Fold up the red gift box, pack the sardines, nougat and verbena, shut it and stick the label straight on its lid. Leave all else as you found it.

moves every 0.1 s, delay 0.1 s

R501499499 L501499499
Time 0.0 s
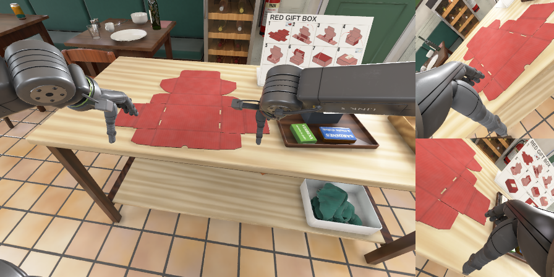C546 R534589348500600500524500597081t513490603i518589604m503590605r489590602l476588586e589526281 L448577339500600500475500403081t513510603i518411604m503410605r489410602l476412586e378544277 E514545

R501498499 L501497499
R501493499e500494501 L501493499e500493501
R500486499e500487501 L500486499e500486500
R500478499e500479501 L500479498e500478500
R500472498e499474500 L500472498e500472500
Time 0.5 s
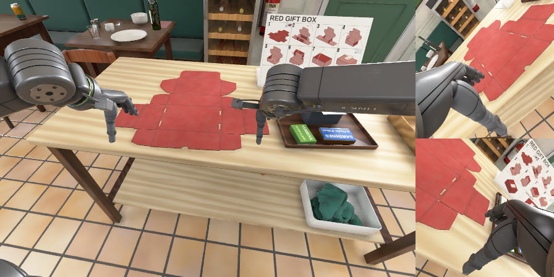C546 R535589348500600500524500597081t513490603i518589604m503590605r489590602l476588586e589526281 L448577339500600499475499403081t513510603i518411604m503410605r489410602l476412586e378544277 E514545

R501466498e500470499 L501465498e501469501
R501465498e500469499 L501464499e501468502
R501467499e500470500 L501466499e501468501
R501469499e500471500 L501469499e501469501
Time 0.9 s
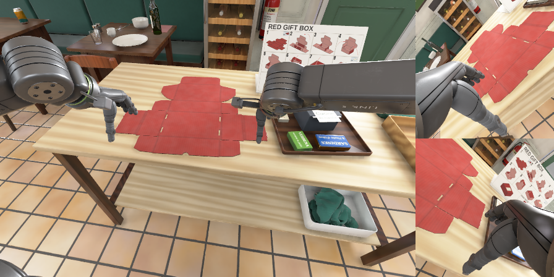C546 R534588347500600500524500597081t513490603i518589604m503590605r489590602l476588586e589525281 L448576339500600499475500403081t513510603i518411604m503410605r489410602l476412586e378543277 E514545

R501471499e499472500 L501471499e501471501
R501472499e500474500 L501472499e501473501
R501474499e500475501 L501474499e500474501
R501472499e500474501 L501472498e500472501
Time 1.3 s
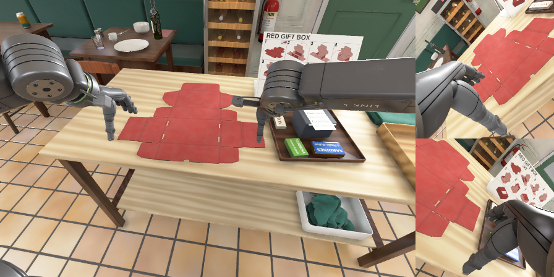C546 R534587347500600500524500597081t513490603i518589604m503590605r489590602l476588586e589525281 L448575339500600499475500403081t513510603i518411604m503410605r489410602l476412586e378543277 E514545

R501471499e500472501 L501471498e500470500
R500470499e499471501 L500469498e500469500
R500471498e499471501 L500471499e500470500
R500471498e499472501 L500471499e500470501
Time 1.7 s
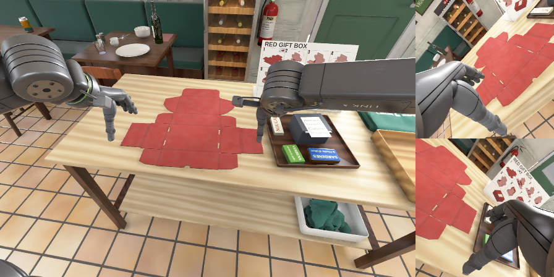C546 R534588348500600500524500597081t513490603i518589604m503590605r489590602l476588586e589524281 L448576339500600499475500403081t513510603i518411604m503410605r489410602l476412586e378542277 E514545

R501472499e500472501 L501471499e501470501
R501474499e500473501 L501474499e500471501
R501480499e500478502 L501480498e500476501
R501488498e499486501 L501488498e500483501
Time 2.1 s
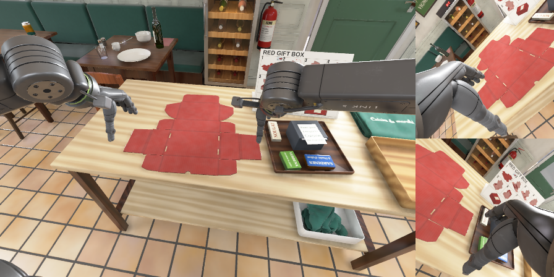C546 R534588348500600500524500597081t513490603i518589604m503590605r489590602l476588586e589525281 L448576339500600499475500403081t513510603i518411604m503410605r489410602l476412586e378543277 E514545

Le500492500
hold
hold
hold
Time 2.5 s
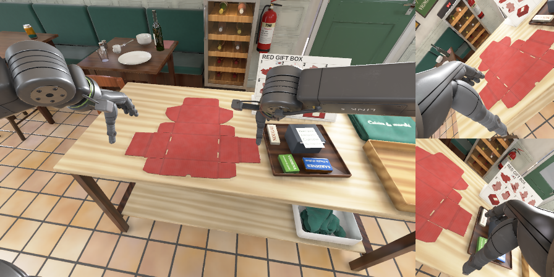C546 R534589347500600500524500597081t513490603i518589604m503590605r489590602l476588586e589526281 L448577339500600499475499403081t513510603i518411604m503410605r489410602l476412586e378544277 E514545

hold
E487505
E466513
E446520
E445521
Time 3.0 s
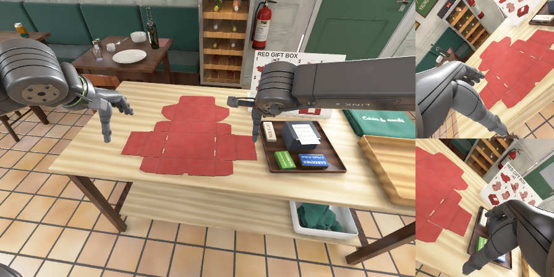C546 R529589349500600500520500598081t513490603i518589604m503590605r489590602l476588586e586525285 L443577336500600499479500402081t513510603i518411604m503410605r489410602l476412586e376543272 E511546

E461514
hold
hold
hold
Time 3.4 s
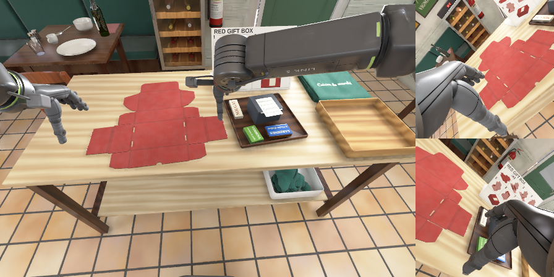C550 R506587354500600500501500600081t513490603i518589604m503590605r489590602l476588586e574524302 L424575325500600500498500400081t513510603i518411604m503410605r489410602l476412586e370542249 E500550

hold
L501499499
R501499499
B500501500
B503507501
B507517503
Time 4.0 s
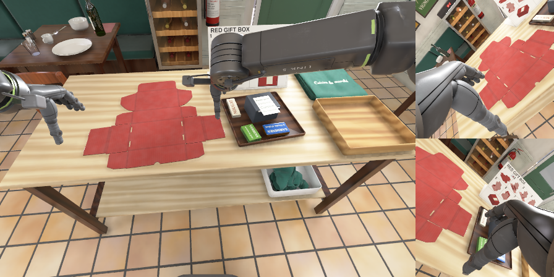C551 R505587354500600500501500600081t513490603i518589604m503590605r489590602l476588586e574524302 L424575325500600500499500400081t513510603i518411604m503410605r489410602l476412586e370542248 E500550

B511527505
B515537507
B518546509
B521553510
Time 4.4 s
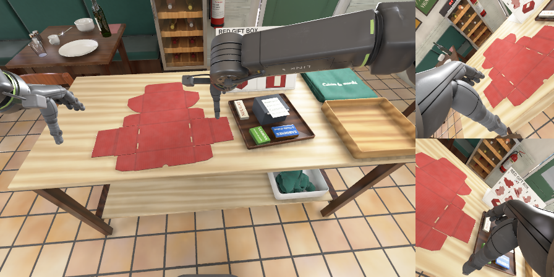C550 R505587354500600500501500600081t513490603i518589604m503590605r489590602l476588586e572524303 L423575325500600500499500400081t513510603i518411604m503410605r489410602l476412586e369542249 E500550

B522558511
B523560511
B524561511
B524560511
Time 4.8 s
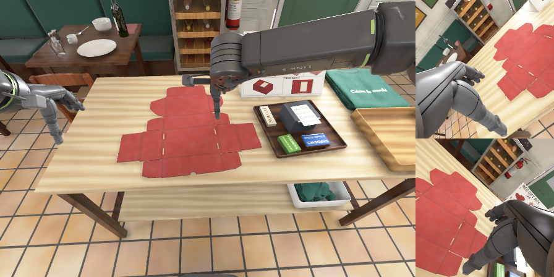C551 R505587354500600500501500600081t513490603i518589604m503590605r489590602l476588586e574524302 L424575325500600499499499400081t513510603i518411604m503410605r489410602l476412586e370542248 E500550

B522558511
B520552510
B518545508
B515536507
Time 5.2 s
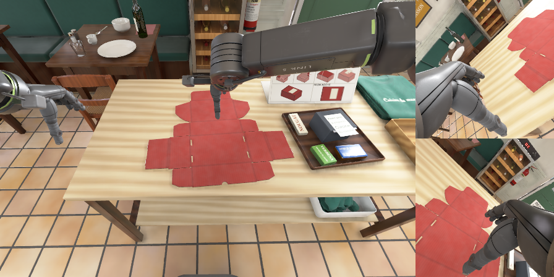C551 R506587354501600500501500600081t513490603i518589604m503590605r489590602l476588586e575524302 L424576325501600499499499400081t513510603i518411604m503410605r489410602l476412586e371542248 E500550

B511527505
B506516503
hold
hold
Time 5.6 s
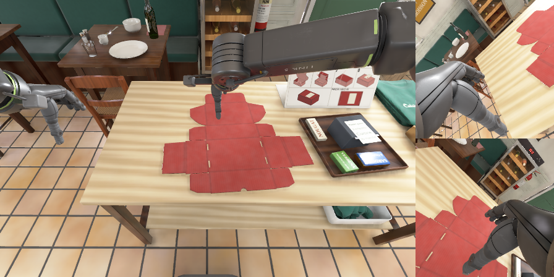C551 R506587354501600500501500600081t513490603i518589604m503590605r489590602l476588586e576524301 L425576324501600499499499400081t513510603i518411604m503410605r489410602l476412586e371541248 E500550

hold
hold
hold
hold
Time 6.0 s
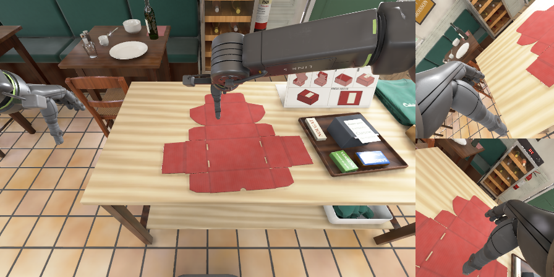C551 R505587354500600500501500600081t513490603i518589604m503590605r489590602l476588586e573524303 L424575325500600500499500400081t513510603i518411604m503410605r489410602l476412586e369542248 E500550

hold
hold
hold
hold
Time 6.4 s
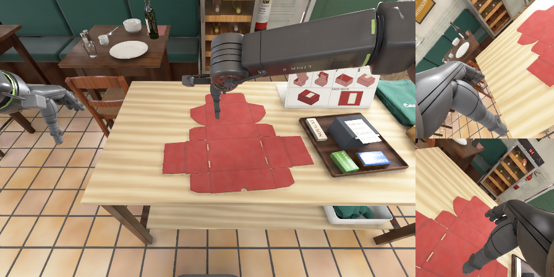C551 R505587354500600500501500600081t513490603i518589604m503590605r489590602l476588586e574524302 L424575325500600499499500400081t513510603i518411604m503410605r489410602l476412586e370542248 E500550

hold
hold
R499500497499501502500
R493503493496502507500
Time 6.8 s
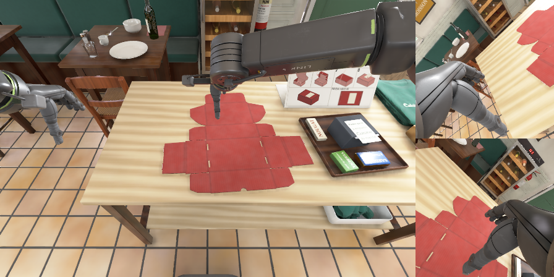C551 R505587354500600500501500600081t513490603i518589604m503590605r489590602l476588586e574524302 L424575325500600499499499400081t513510603i518411604m503410605r489410602l476412586e370542248 E500550

R481508485490506516500
R466512476482511527500
R451511466473517539500
R440505459462524549500
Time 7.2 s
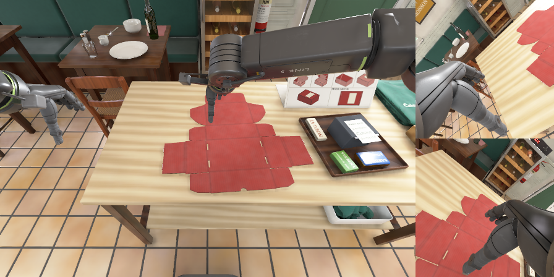C551 R499589350486599492505509599081t513490603i518589604m503590605r489590602l476588586e574527304 L424575325500600500499500400081t513510603i518411604m503410605r489410602l476412586e370542248 E500550

R433492455451532557500e507556509
R434475458438539562500e510569506
R442456469425545566500e511575501
R459438489412548568500e512580494
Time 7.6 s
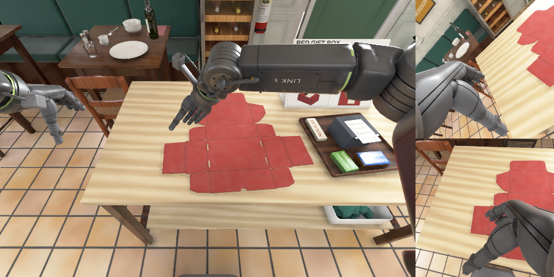C551 R474586335422551465513569572081t513490603i518589604m503590605r489590602l476588586e577549307 L424576325500600500499500400081t513510603i518411604m503410605r489410602l476412586e370542248 E500550

R482423516401548571500e512585486
R513416549395546577500e510588478
R552424585393544584500
R597451616395546590500
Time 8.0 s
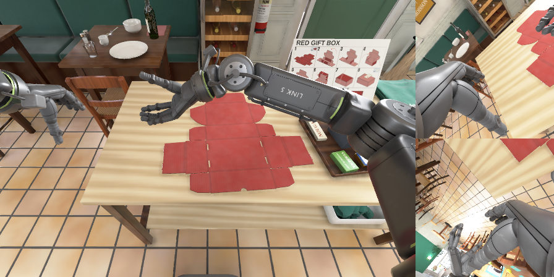C551 R467558342411457514455587481081t513490603i518589604m503590605r489590602l476588586e580574302 L424575325500600500499500400081t513510603i518411604m503410605r489410602l476412586e370542248 E500550

R639498631398549593500
R670557624401551591500
R682613596405551587500e496572443
R676653554412549581500e495563441
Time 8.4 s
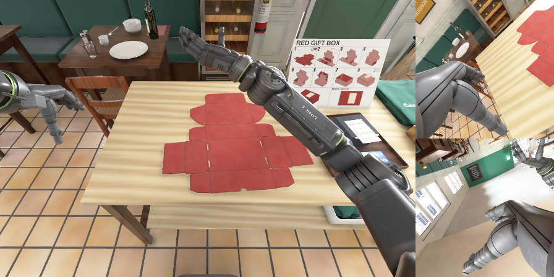C551 R504553380482463591404486476081t513490603i518589604m503590605r489590602l476588586e581593291 L424575325500600500499500400081t513510603i518411604m503410605r489410602l476412586e370542248 E500550

R655672511420546574500e494554441
R627669475430542565500e494544444
R598651453441538555500e494534450
R571623444452532544500e494525458
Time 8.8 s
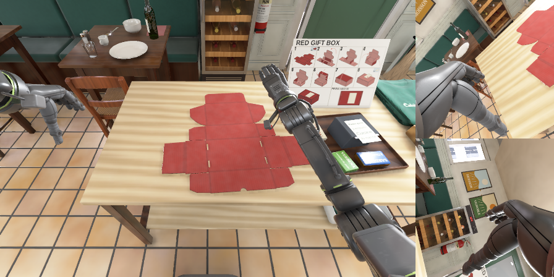C551 R557606391521558579455434560081t513490603i518589604m503590605r489590602l476588586e581610273 L424575325500600500499500400081t513510603i518411604m503410605r489410602l476412586e370542248 E500550

R549592448464525533500e495517468
R530560460475517522500e497511479
R516533476486509512500e498506489
hold
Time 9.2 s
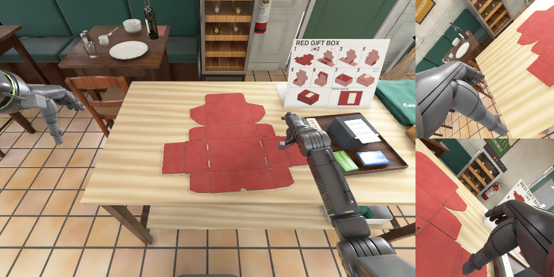C551 R576641374506592540502460592081t513490603i518589604m503590605r489590602l476588586e580617261 L424575325500600500499500400081t513510603i518411604m503410605r489410602l476412586e370542248 E500550

hold
hold
hold
hold
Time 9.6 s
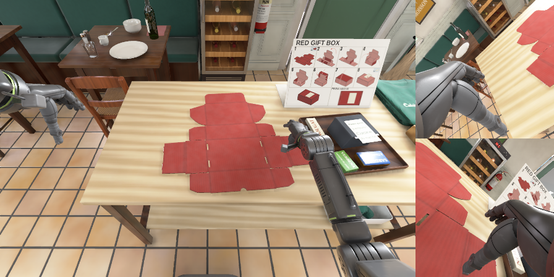C551 R577645371503594534507466594081t513490603i518589604m503590605r489590602l476588586e580618260 L424575325500600500499500400081t513510603i518411604m503410605r489410602l476412586e370542248 E500550

hold
hold
R501498499
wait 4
L500499500
L500498502501501501500
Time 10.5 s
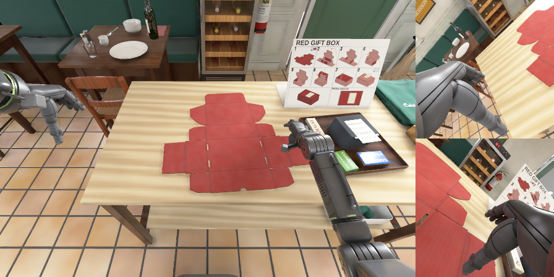C551 R577644371503594534507466594081t513490603i518589604m503590605r489590602l476588586e580618260 L424575325500600500499500400081t513510603i518411604m503410605r489410602l476412586e370542248 E500550

L500497507501503503500
L500496512502505506500e503491511
L502494519503508508500e505488517
R500500499 L504494525504510509500e506489521
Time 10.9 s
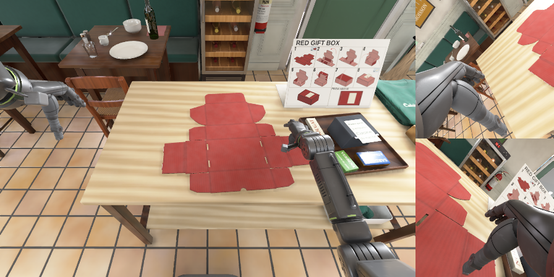C551 R577645371503594534507466594081t513490603i518589604m503590605r489590602l476588586e580618260 L423574329495600501494501400081t513510603i518411604m503410605r489410602l476412586e371539251 E500550

L509493531504513510500e508490528
L515495536505516510500e512492535
L523497541506519510500e514498541
L531500545506522509500e517503546
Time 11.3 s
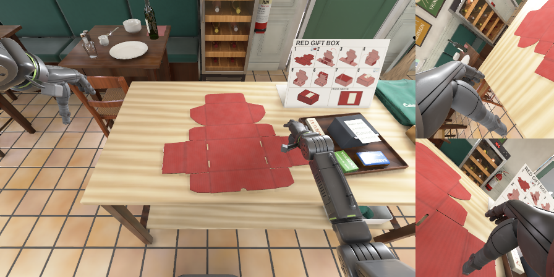C551 R577645371503594534507466594081t513490603i518589604m503590605r489590602l476588586e580618260 L426573338486599506480504402081t513510603i518411604m503410605r489410602l476412586e373537258 E500550

L540504548507524507500e521512551
L548510549507525505500e524521553
L555517548507525501500e527533553
L558524545507525497500e529546550
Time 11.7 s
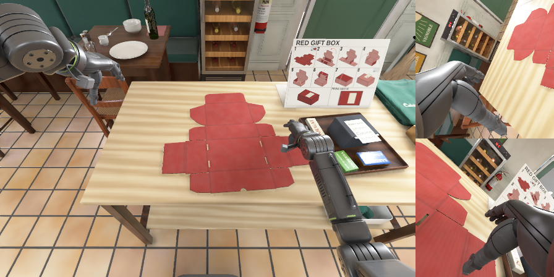C551 R577645371503594534507466594081t513490603i518589604m503590605r489590602l476588586e580618260 L439574354481597517455507411081t513510603i518411604m503410605r489410602l476412586e379539273 E500550

Re501499501 L558530542507523494500e531557544
L555537538506520490500e533565536
L548544533505516488500e534572526
L539551528504511486500e535577516
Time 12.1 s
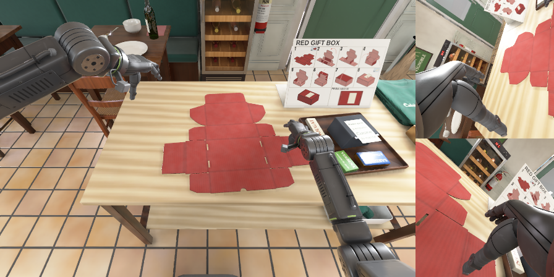C551 R577645371503594534507466594081t513490603i518589604m503590605r489590602l476588586e580618259 L458584368493596526435515426081t513510603i518411604m503410605r489410602l476412586e389554288 E500550

L529557523503506485500e534579504
L518563518501502485500e534577495
L508568513499499486500e532573486
L500572506497496487500e531567480
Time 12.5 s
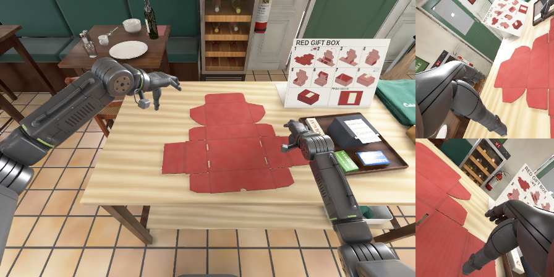C551 R577645371503594534507466594081t513490603i518589604m503590605r489590602l476588586e580618259 L468602376511596527433527431081t513510603i518411604m503410605r489410602l476412586e400578292 E500550

L494572500496494489500e528559476
L491568495496493491500e524549475
L490561492496493494500e521540476
L490551491496494496500e517531479
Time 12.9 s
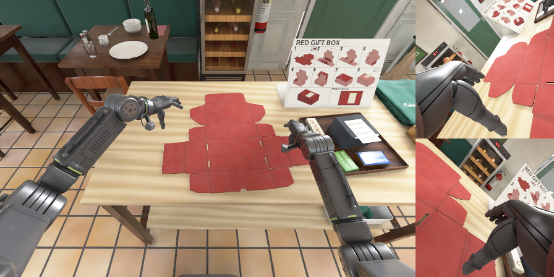C551 R577645371503594534507466594081t513490603i518589604m503590605r489590602l476588586e580618259 L467625376521595523441532426081t513510603i518411604m503410605r489410602l476412586e409598285 E500550

L492538491497495497500e513522484
L495524493e508513490
R500499499 L497512496
L499504498
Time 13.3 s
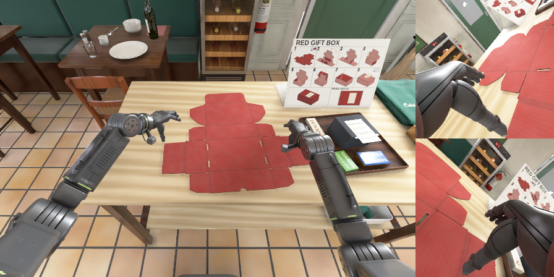C551 R577645371503594534507466594081t513490603i518589604m503590605r489590602l476588586e580618259 L464637374523595521446531422081t513510603i518411604m503410605r489410602l476412586e413606279 E500550

hold
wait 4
L500498498
hold
hold
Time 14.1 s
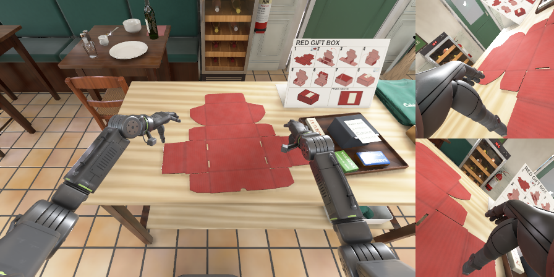C551 R577645371503594534507466594081t513490603i518589604m503590605r489590602l476588586e580618259 L464637374523595521446531422081t513510603i518411604m503410605r489410602l476412586e413607278 E500550

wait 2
Lt508496502i500497499m500499500
Lt533475500i501490495m500490498r500496499l500499500
Lt549449488i503477486m500480495r498486494l498496498
Lt542428471i504473480m500469486r497480490l494492494
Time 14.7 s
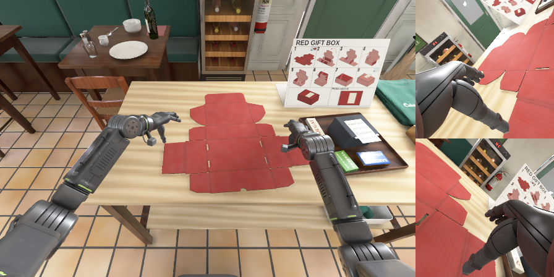C551 R577645371503594534507466594081t513490603i518589604m503590605r489590602l476588586e580618259 L464637374523595521446531422081t523505605i518408603m503408605r489409602l476412586e413607278 E500550

Lt508424460m500471483r497478486l491486488
Lt487446468i502489490m500485490r498486490l492487487
Lt485474484i501495495m500493494l495490489
Lt489492497i501499499m500501501l498497496
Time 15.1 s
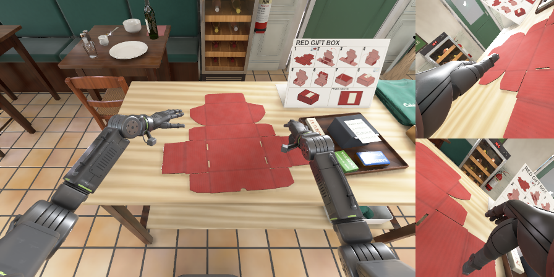C551 R577645371503594534507466594081t513490603i518589604m503590605r489590602l476588586e580618259 L464637374523595521446531422031t560423568i521384587m503375590r486386589l469401577e413607278 E500550

Lt495503506i502507506m500529515r500511508l499499499
Lt490509512i502513510m501575507r502550514l503526513
Lt485515514i502522514m501588471r505581489l510560504
Lt482515510i501516510m501561452r505571456l514568476
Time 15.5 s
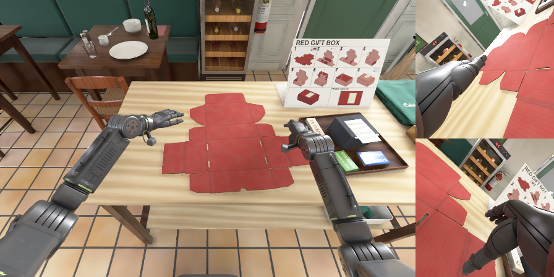C551 R577645371503594534507466594081t513490603i518589604m503590605r489590602l476588586e580618259 L464637374523595521446531422009t547419570i523389591m503405604r486398597l468403578e413607278 E500550

Lt485509505i500511506m500523460l509546460
Li500506503l505514466
Lt497502500m500500494l503500488
Lt500503500m500499495r500499495l502499496
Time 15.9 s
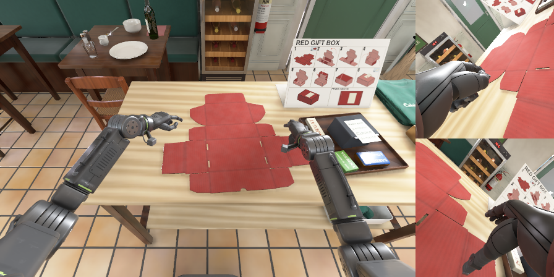C551 R577645371503594534507466594081t513490603i518589604m503590605r489590602l476588586e580618259 L464637374523595521446531422000t528432580i524406601m504467559r491469555l480470551e413607278 E500550

Rt508504502i500503499m500501500 Ll501499498
Rt533525500i502513494m500509498r500504499l500501500
Rt549551488i503521488m500518495r498514494l497504498 Lt499500500
Rt542572471i504524482m500529488r497520490l494507494 Lt499500500
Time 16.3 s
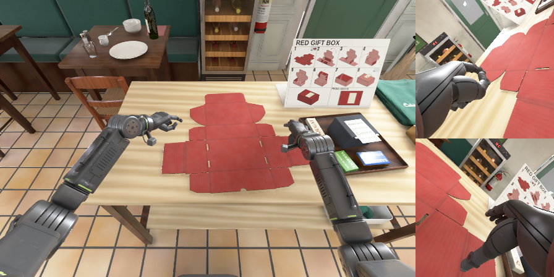C551 R577645371503594534507466594081t522495605i518593603m503592605r489591602l476588586e580618259 L464637374523595521446531422000t528435580i524408602m504466554r491468550l482469546e413607278 E500550

Rt508576460i503520482m500525487r497522486l491514488
Rt488554469i502514486m500518488r498514490l492513487
Ri501507492m500511490r499508493l495509490
Rt489509496r499507493
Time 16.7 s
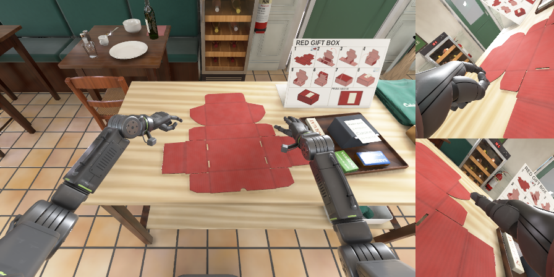C551 R577645371503594534507466594030t560577567i522617586m503622592r486614589l469599577e580618259 L464637374523595521446531422000t527435580i524408602m504466554r491468550l482468546e413607278 E500550

Rt494504498i500500499l499503496
R500508499t496502499i501500500l499502497 L500508499
R500520498i500500499 L499520498
R500531497 L499531497
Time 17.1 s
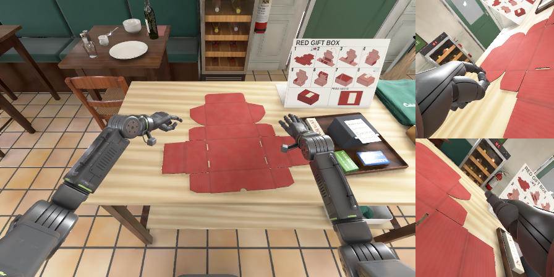C551 R577645371503594534507466594024t548587563i522618585m503628586r486621583l467601574e580618259 L464638374523595522446531422000t527435580i524408602m504466554r491468550l482468546e413607278 E500550

R500536497i500500499 L499536497499499500500
R500529497500501500500i500504496 L500529497
R499518498 L500517498
R499507498
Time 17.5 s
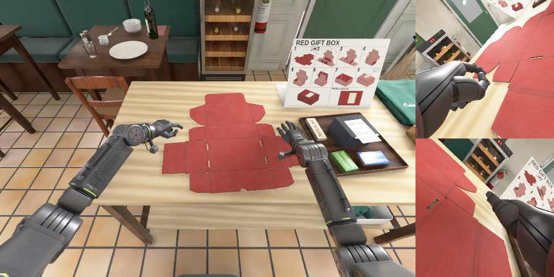C551 R577655370503594534507466594023t546587563i522616586m503628586r486621582l467601574e578619259 L464648373523595521446530421000t527435580i524408602m504466554r491468550l482468546e415609277 E500550

hold
Ri500500499
hold
R500504500 L500504499
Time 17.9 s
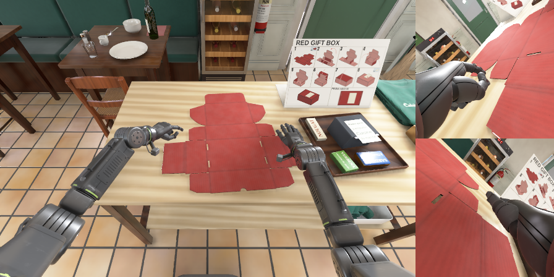C551 R577657370503594534508466594024t546587563i522620583m503628586r486621582l467601574e577619259 L464650373523595521446530421000t527435580i524408602m504466554r491468550l482468546e416609277 E500550

R500519499i501500500 L500519499
R500532499i501503496 L500533499
R500535499 L500536499
R500528499 L500529499
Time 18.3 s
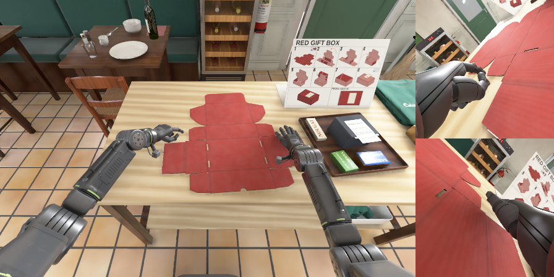C551 R577664370503594534508466594024t546587563i522618585m503628586r486621582l466601574e575619260 L464656373523595521446530421000t527435580i524408602m504466554r491468550l482468546e419611277 E500550

R500516499 L500517499
R500507499l500502498
Rm501501500
R500503499m501501500
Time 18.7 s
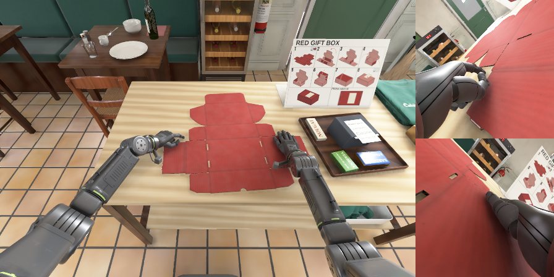C551 R577669371503594535508465593025t546587563i522620582m503629585r485621582l466603573e574620261 L464662373523595521446531421000t527435580i524407602m504466554r491468550l482468546e420611278 E500550

Ri500497502m501500501l500501499
Rm500499502l500502498
R500503499i500500499m500498502 L500501499
R500506499i500500498m500498502 L500504499
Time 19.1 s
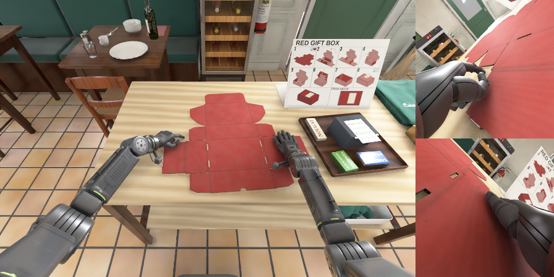C551 R577669371503593535508464593026t546587563i522620582m504630584r485622581l466604571e574620261 L464662374523595521446531421000t527435580i524407602m504466554r491468550l482468546e421611278 E500550

R500507499i501500498m500496504
Ri501499498m500495505 L500504500i499503501
Ri501497501m500498501
Rt502500500i501498500m500495505
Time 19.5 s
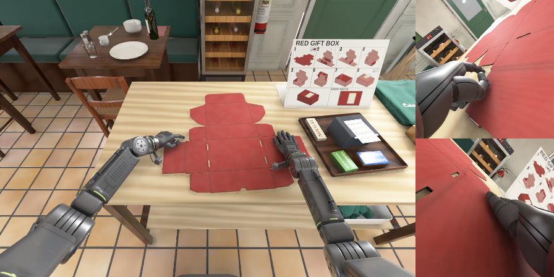C550 R577670371503593536508464593026t546587563i522622580m504630585r485622581l467604570e574620261 L464663374524595522447531421000t527434579i525405601m504466554r491468550l482468546e421611278 E500550

Ri500498500m500498501 Li499505501
Rt501500500i500500499m500495505r500499502 Li499505502
R499504497t499500500m500497501 L502502498i499505502
R495503492i500500501m500494504r500498503l500499501 L507502494
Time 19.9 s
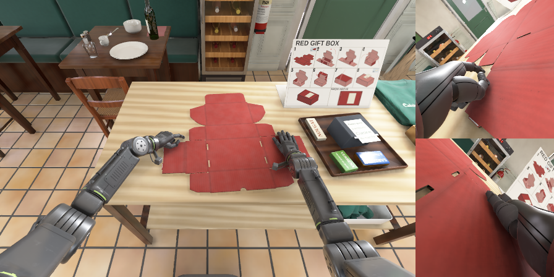C550 R577670371503593537508463593025t547587562i523620579m504630584r485623580l467605570e574620262 L464663374524595522447531421000t527434579i524406601m504466554r491468550l482468546e421611278 E500550

R489502485m500495503 L509501488i499506502
R483502477t500500501m500497501r500496504 L504501481500501501500
R480503471t501499501i500499502m501497502r500496505l500499501 L496501476
R478503468498501501500m501497503l500499500 L487501474499502500500i501507502
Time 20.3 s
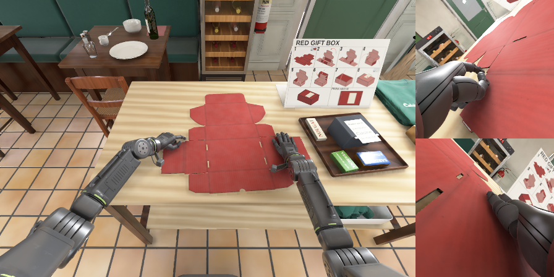C551 R575670367503593536508464593025t546588562i523621579m503629583r485623581l466604571e572622257 L466663371524595522447531421000t527434579i523406601m504466554r491468550l482468546e420613275 E500550

R477503466i500499502m501497504r501497503l500499501 L481501473499502500500i501507503
R477503465498502501500t500500501i500499502r501496505l500499500 L478502472499502500500
R477504465498502500500i500498502m501497504r502495505l501500499e490507468 L478502471499502501500
R477504465498502500500t500501500i500498503r502494506l501500499e496504469 L478502471499502501500i500507502
